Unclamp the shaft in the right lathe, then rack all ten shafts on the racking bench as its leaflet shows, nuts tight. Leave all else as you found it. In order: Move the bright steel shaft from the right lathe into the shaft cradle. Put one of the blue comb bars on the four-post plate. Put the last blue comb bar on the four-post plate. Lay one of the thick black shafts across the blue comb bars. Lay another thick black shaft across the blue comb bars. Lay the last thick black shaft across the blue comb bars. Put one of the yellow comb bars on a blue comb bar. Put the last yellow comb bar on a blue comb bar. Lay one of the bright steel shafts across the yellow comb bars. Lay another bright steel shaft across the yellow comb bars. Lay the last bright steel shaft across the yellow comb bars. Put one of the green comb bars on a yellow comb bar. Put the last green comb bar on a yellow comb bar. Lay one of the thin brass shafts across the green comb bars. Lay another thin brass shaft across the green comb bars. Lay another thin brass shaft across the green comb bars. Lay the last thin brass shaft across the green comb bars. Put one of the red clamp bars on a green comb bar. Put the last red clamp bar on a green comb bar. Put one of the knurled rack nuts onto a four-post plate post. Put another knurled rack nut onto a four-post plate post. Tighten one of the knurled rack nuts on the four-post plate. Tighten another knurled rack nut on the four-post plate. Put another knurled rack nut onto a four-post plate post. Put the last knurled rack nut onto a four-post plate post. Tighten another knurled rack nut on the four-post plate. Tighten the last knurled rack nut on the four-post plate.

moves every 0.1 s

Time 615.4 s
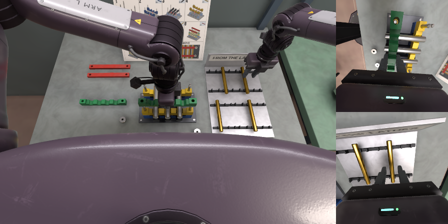C568 R597656357500600500600500501032e609548293 L501633311500600500499500600022e433535311 E500568

L499503499
L499504499
L499505499
L499505498
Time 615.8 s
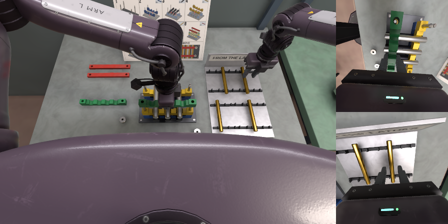C568 R597656357500600500600500501032e609548293 L501636311500600500499500600022e433536311 E500568

L499505498
L499504499
L499504499
L499505499
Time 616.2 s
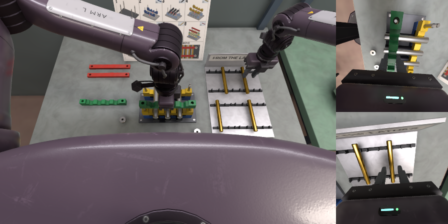C568 R597656357500600500600500501032e609548293 L501638311500600500499500600022e434538311 E500568

L499505499
hold
hold
hold
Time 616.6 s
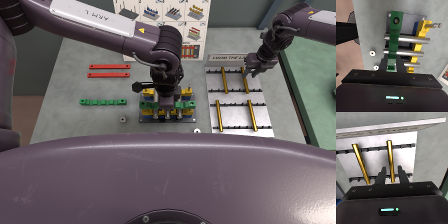C568 R597656357500600500600500501032e609548293 L501639311500600500499500600022e434539311 E500568

L499505499
L499512499
L499516499
L499516499
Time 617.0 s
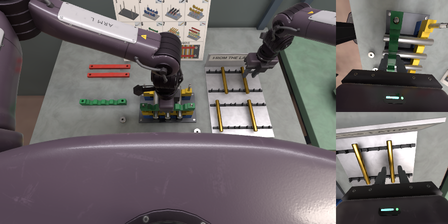C568 R597656357500600500600500501032e609548293 L501645311500600500499500600022e435542312 E500568

L499512499
L499507499
L499503499
hold
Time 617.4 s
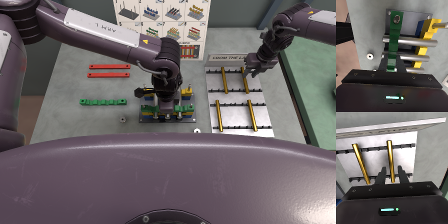C568 R597656357500600500600500501032e609548293 L501648311500600500499500600022e435544312 E500568

hold
hold
L499499499
hold
hold
hold
L499500499500500500516
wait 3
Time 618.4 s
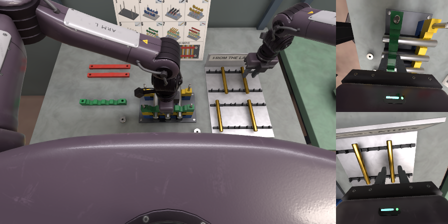C568 R597656357500600500600500501032e609548293 L501648311500600500499500600022e435544312 E500568

hold
L499499499
L497492499
L494476500
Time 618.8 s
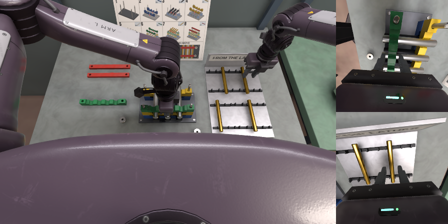C568 R597656357500600500600500501032e609548293 L500647311500600500499500600038e435544312 E500568

L485467502
L468470505
L454478508
L448487510e453486481
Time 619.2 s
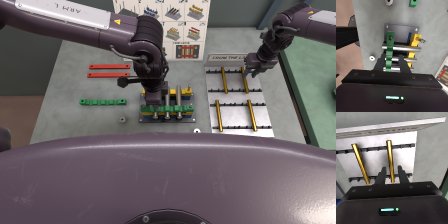C568 R597656357500600500600500501032e609548293 L488634313500600500499500600038e420536308 E500568

L447496511
L449505511
L451514510
R500499499500501500500 L452521510
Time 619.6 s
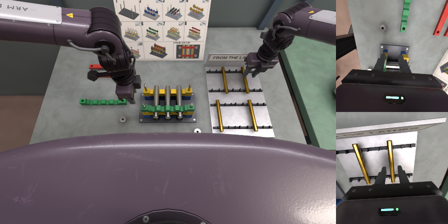C568 R597656357500600500600500501032e610548293 L466636319500600500499500600038e403535298 E500568

L452524510e474508481
L452524510501500500500
R499499498 L453524510e476516479
L453525509e479519480
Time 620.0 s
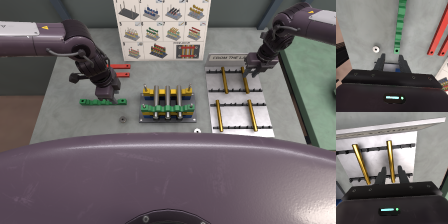C568 R597656357500600500600500500032e610548293 L446647323500600500499500600038e391541288 E500568

L453525509e484516483
L454524509e487516485
Re497503501 L463521507e492514489
L481511503
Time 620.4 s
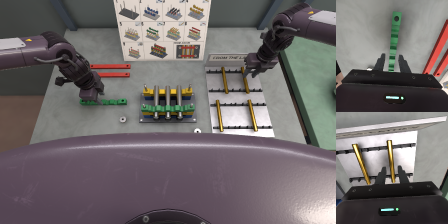C568 R597656357500600500600500500032e610549293 L427658327501600500499500600038e385547281 E500568

L495501501
hold
hold
hold
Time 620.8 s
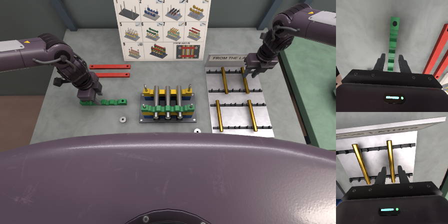C568 R597656357500600500600500500032e610549293 L425659328500600500499500600038e384548280 E500568

hold
L501500499
hold
hold
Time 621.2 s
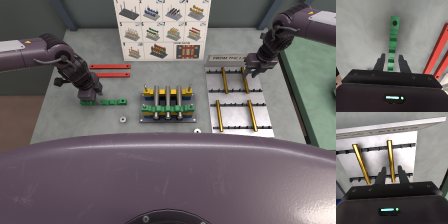C568 R597656357500600500600500500032e610549293 L426659328500600500499500600038e385548281 E500568

L501507499
L502516498
L501520498
L500518499
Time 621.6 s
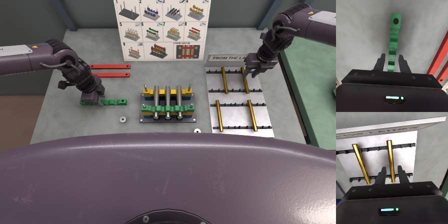C568 R597656357500600500600500500032e610549293 L426665328500600500499500600038e386551283 E500568

L500513499
L500508499
L500504499
hold
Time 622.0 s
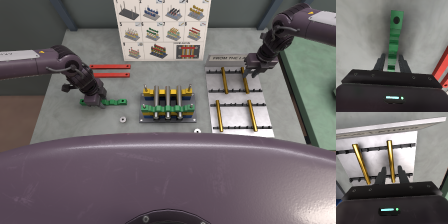C568 R597656357500600500600500500032e610549293 L426669327500600500499500600038e387553284 E500568

hold
L500499499500500500462
hold
hold
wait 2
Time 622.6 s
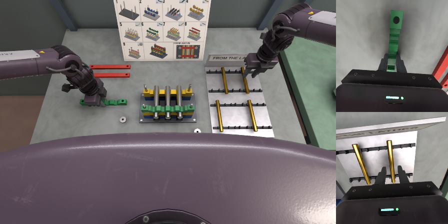C568 R597656357500600500600500500032e610549293 L426669328500600500499500600022e387553284 E500568

hold
hold
L499496499
L500491499
L505480499
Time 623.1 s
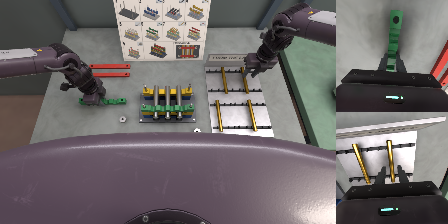C568 R597656357500600500600500500032e610549293 L426667328500600500499500600022e387552283 E500568

L511469499
L519462500e502484505
L526459501
L528458501
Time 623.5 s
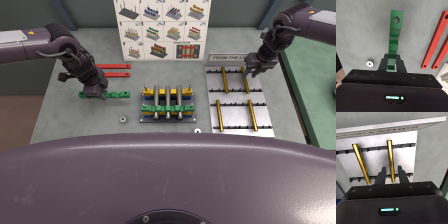C568 R597656357500600500600500500032e610549293 L436649328500600501499499600022e387545283 E500568

L529458501
L529459501
L530462501
L537476501e524489523
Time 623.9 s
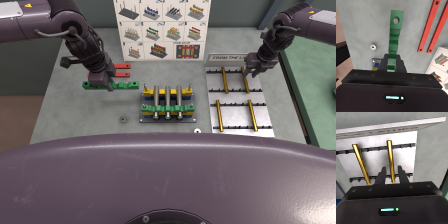C568 R597656357500600500600500500032e610549293 L449633329500600500499500600022e391540288 E500568

L546490502e533489530
L550498503e541489532
L550500503e542494529
L549499502e541499525
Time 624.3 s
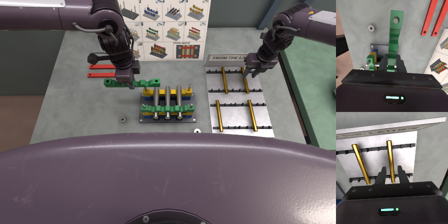C568 R597656357500600500600500500032e610549293 L470632331500600500499500600022e406535300 E500568

L549498501
L549499502
L548500502e546497516
L547502502e549494513
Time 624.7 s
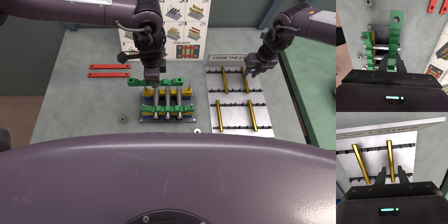C568 R597656357500600500600500500032e610549292 L492632332500600500499500600022e425535309 E500568

L541502502e543499509
L524502500
L506500499
L498498499
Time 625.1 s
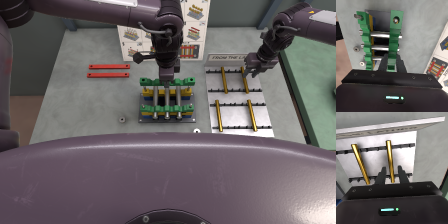C568 R597656357500600500600500500032e609549292 L501633333500600500499500600022e435535311 E500568

hold
hold
hold
L500500499
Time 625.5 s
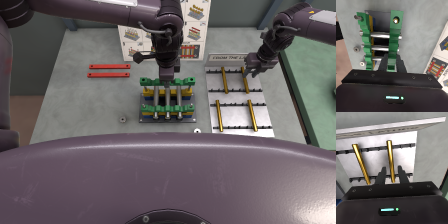C568 R597656357500600500600500500032e610549292 L501633333500600500499500600022e436535311 E500568

L499502499
L498503499
L498504499
L499505499500500500500
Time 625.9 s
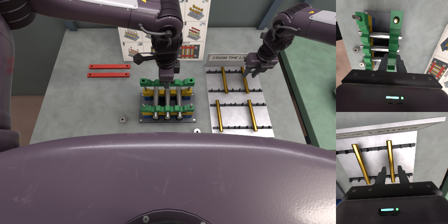C568 R597656357500600500600500500032e610549292 L501635333500600500499500600022e436536311 E500568

L500505499
L499505499
L499505499
L499504499
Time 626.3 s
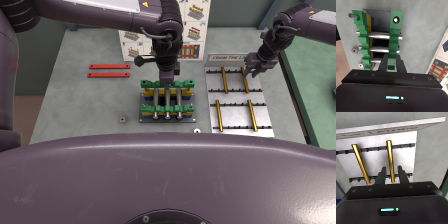C568 R597656357500600500600500500032e610549292 L501638333500600500499500600022e437537311 E500568

L498504498
L498503498
hold
hold
